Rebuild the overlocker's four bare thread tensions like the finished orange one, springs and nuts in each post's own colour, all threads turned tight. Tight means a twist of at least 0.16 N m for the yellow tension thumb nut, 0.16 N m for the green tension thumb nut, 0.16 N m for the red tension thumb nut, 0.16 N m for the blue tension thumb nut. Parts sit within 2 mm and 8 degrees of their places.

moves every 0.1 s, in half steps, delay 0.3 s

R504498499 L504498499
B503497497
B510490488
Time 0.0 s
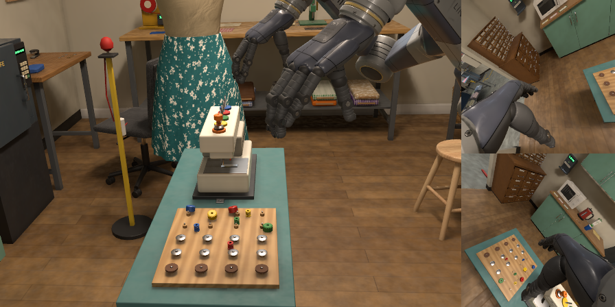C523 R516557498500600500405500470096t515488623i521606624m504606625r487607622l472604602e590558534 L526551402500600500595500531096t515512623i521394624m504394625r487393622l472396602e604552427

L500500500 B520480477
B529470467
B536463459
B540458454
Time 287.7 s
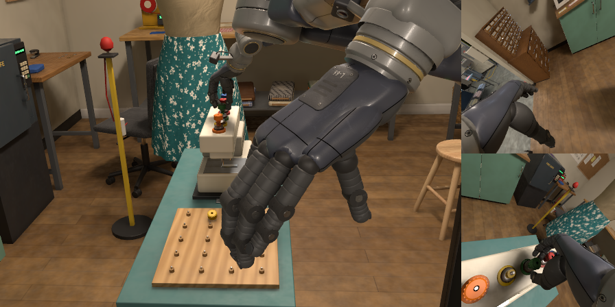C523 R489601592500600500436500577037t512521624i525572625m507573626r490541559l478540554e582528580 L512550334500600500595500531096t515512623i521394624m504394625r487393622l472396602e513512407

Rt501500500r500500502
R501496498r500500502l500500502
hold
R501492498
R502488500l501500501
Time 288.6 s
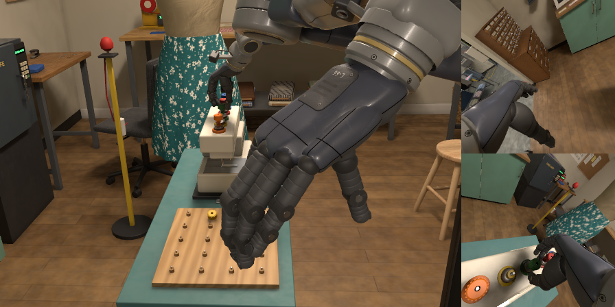C523 R488599592500600500436500577039t515520624i524573625m507574626r490540566l479539559e582527580 L512550334500600500595500531096t515512623i521394624m504394625r487393622l472396602e513512407

R493474425503492497500
R490484403507488496500
R490494395509484496500e453490495
R490500395509480496500e444490491
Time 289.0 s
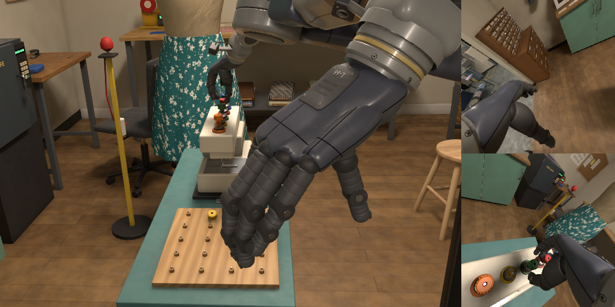C523 R488593585500600501435499576039t515520624i524573625m507574626r490540566l479539560e580522580 L512550334500600500595500531096t515512623i521394624m504394625r487393622l472396602e513512407

R490510395511478495500e435498489
R492522397511478495500e426510484
R494538403511478495500e423520480
R493550409513476495500e422528478
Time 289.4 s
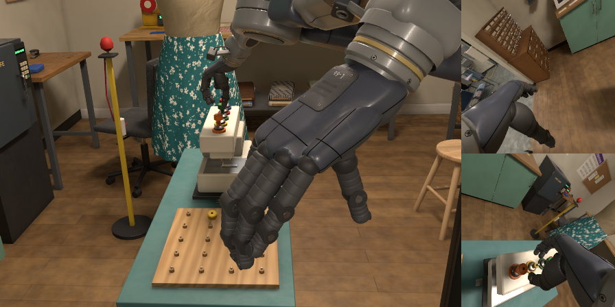C523 R485592563503600508425497566039t515520624i524573625m507574626r490540566l479539560e569521578 L512551334500600500595500531096t515512623i521394624m504394625r487393622l472396602e513512407

R493562417513476495500e423540474
R493574425513476495500e426546469 Le500500500
R494584436511476495500e435552465
R496588443511476495500e441556461
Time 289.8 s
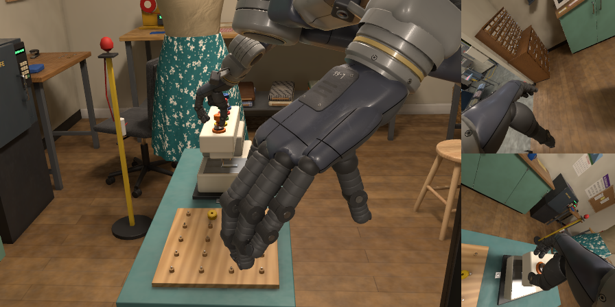C523 R483601542504598518414494551039t515520624i524573625m507574626r490540566l479539560e552527573 L512550334500600500595500531096t515512623i521394624m504394625r487393622l472396602e513512407

R499590449512478497500e449558461
R498590451512478497500e452558456
R498592453509480496500e457560453
R497594455507484496500e463560450
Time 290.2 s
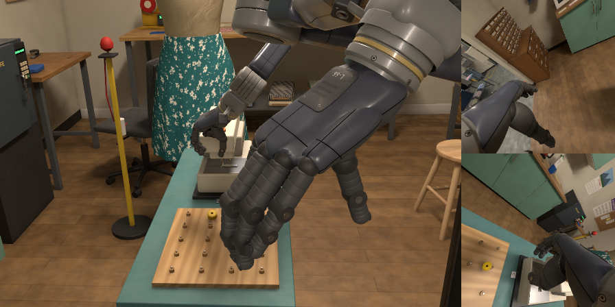C523 R481620529504596528406494535039t515520624i524573625m507574626r490540566l479539560e539538565 L512550334500600500595500531096t515512623i521394624m504394625r487393622l472396602e513512407

R499586465506488499500
R500572477504492499500
R501552489502496500500
R503534497
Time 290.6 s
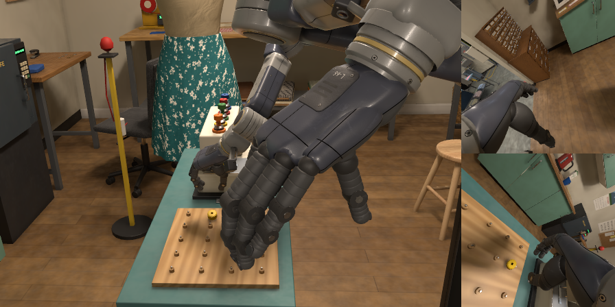C523 R480641520503594535402495521039t515520624i524573625m507574626r490540566l479539560e531551555 L512550333500600500595500531096t515512623i521394624m504394625r487393622l472396602e513512407

R502520501e507522496
hold
R502500500
hold
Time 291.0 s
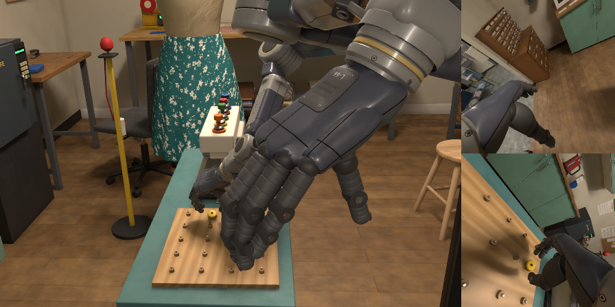C523 R480651518503593537402495519039t515520624i524573625m507574626r490540566l479539560e532558552 L512551333500600500595500531096t515512623i521394624m504394625r487393622l472396602e513512407

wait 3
R500498502
hold
hold
R500502502t500501500i500499500m499498499
R501512506t500505500i500495500m499494499
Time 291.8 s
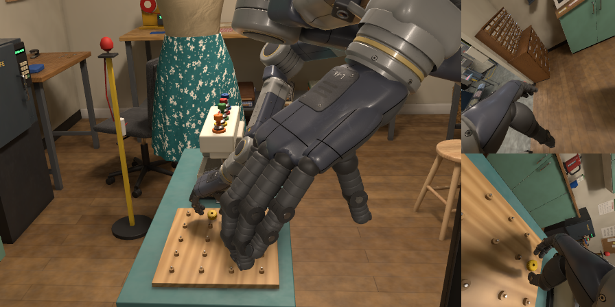C523 R480652518502593537402495519039t515520624i524573625m507574626r490540566l479539560e532559552 L512550333500600500595500531096t515512623i521394624m504394625r487393622l472396602e513512407

R502522510e513520501
R502516508t500504500i500495500m500496500e515520502
R503506503t500504500i500495500m500496500e506510500
Rt500504500i500495500m500496500
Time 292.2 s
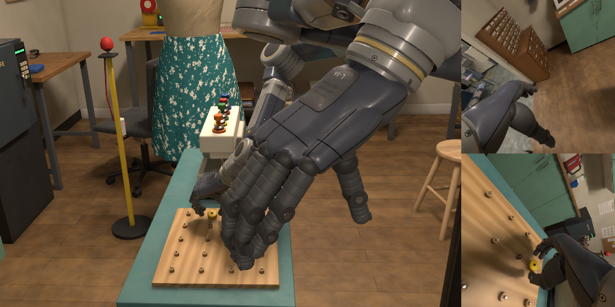C523 R480654519502593537402495519031t515524624i524570625m506569625r490540566l479539560e533561552 L512551333500600500595500531096t515512623i521394624m504394625r487393622l472396602e513512407

Rt500504500i500495500m500496500
Rt500504500i500495500m500496500
Rt500499500i500499500m500496500
Rt500503499i500498499m500499499
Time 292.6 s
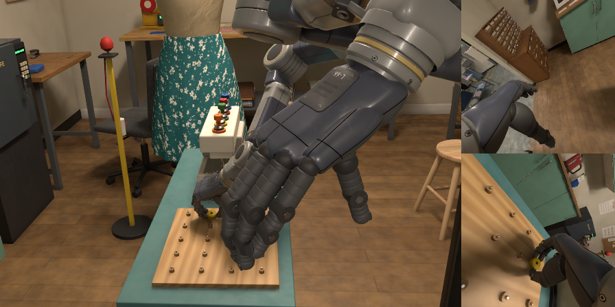C523 R480655519502593537402495519021t515528624i524564626m506564625r490540566l479539560e534562553 L512551333500600500595500531096t515512623i521394624m504394625r487393622l472396602e513512407

R502498500t501511497i499496498m500498498r500500498l500500498
R502494500t502517495i499493498m500496498r500500497l501500497
R502488500t501513497i499495499e510504506
R502478501t501511497i499494498r500500497l501501497
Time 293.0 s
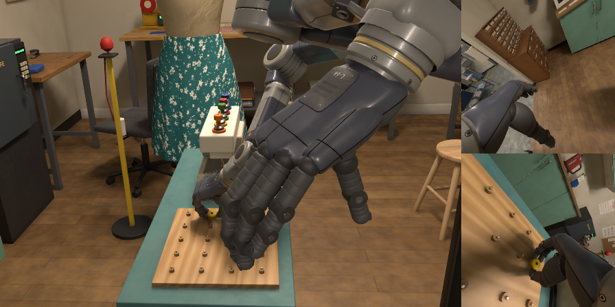C523 R480655519502593537402495519020t515528624i524562625m506563625r490540565l478539559e534562553 L512551333500600500595500531096t515512623i521394624m504394625r487393622l472396602e513512407

R503466503i499493498m500494498r500500497
R501446506498500500500r500500497l500500498
R503430512496498501500t502511497r500500497l500500498
R503414522494498501500i498493498l500500498e517440543
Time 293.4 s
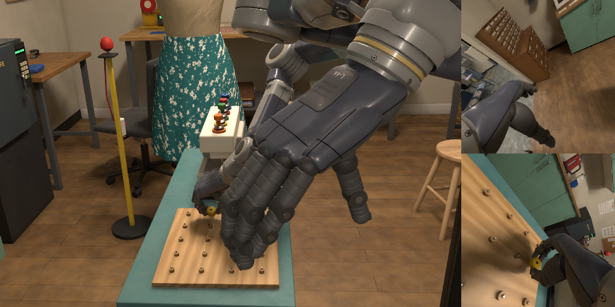C523 R480651520502593537402495519018t515530624i524563625m506563625r490540561l479540555e536561555 L512551333500600500595500531096t515512623i521394624m504394625r487393622l472396602e513512407

R506404532492498500500t502512497r500501497l500501498e525424549
R505398538489496499500t502513497i498492498m500494498l500501498e540420552
R506400542487496499500t502515496e554418552
R507402544485496500500t502516495i499491497m500493497r499501499l500501499e561418544
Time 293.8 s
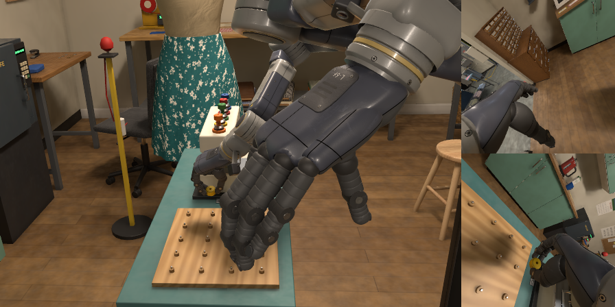C523 R481633524501595533402495518018t515530624i524562625m506563625r491540558l479540553e540548564 L512551333500600500595500531096t515512623i521394624m504394625r487393622l472396602e513512407

R507402546485496500500e568416539 Le500500502
R507406552484496500500r499501499e576416530
R509414560484494500500e582418521
R510424574484494500500e586426513
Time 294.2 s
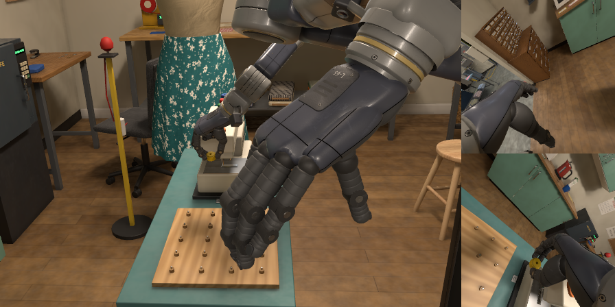C523 R482609534500598521401497514018t515530624i524562625m506563624r490542556l478542551e554530574 L512550334500600500595500531096t515512623i521394624m504394625r487393622l472396602e513512407

R511438584485496500500e580434505
R512458596485496500500e577462503
R513476602485496500500e569496505
R514490606488496501500
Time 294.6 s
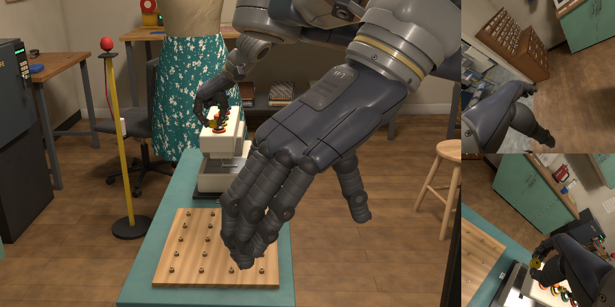C523 R484595548500599511401499511018t515530624i524562625m506563624r490542556l478542551e572513577 L512550334500600500595500531096t515512623i521394624m504394625r487393622l472396602e513511407

R513500602490496501500
R512508580492498500500
R509514553
R506518525e499520502
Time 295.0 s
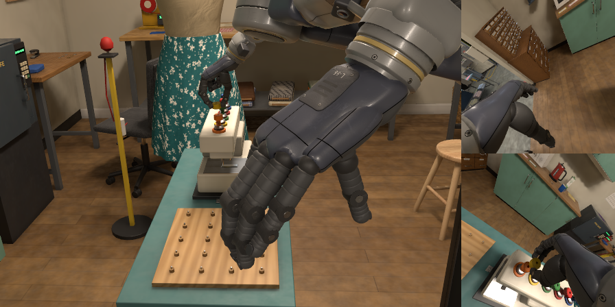C523 R486592571500600502400499509018t515530624i524562625m506563624r490542556l478542551e586516579 L512550334500600500595500531096t515512623i521394624m504394625r487393622l472396602e513512407

R503518505e496506501
R501510498
hold
hold
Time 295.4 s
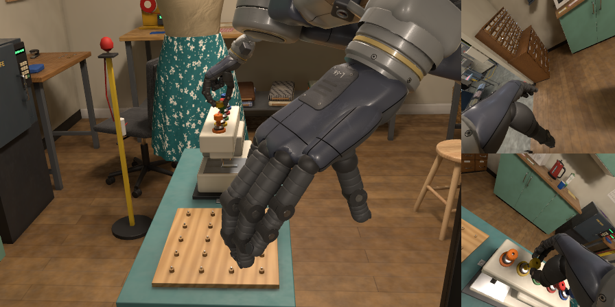C523 R487596578500600500400500508018t515530624i524562625m506563624r490542556l478542551e588522579 L512550334500600500595500531096t515512623i521394624m504394625r487393622l472396602e513512407

hold
hold
R503498497
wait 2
R503498497
hold
R503500497
R503504497
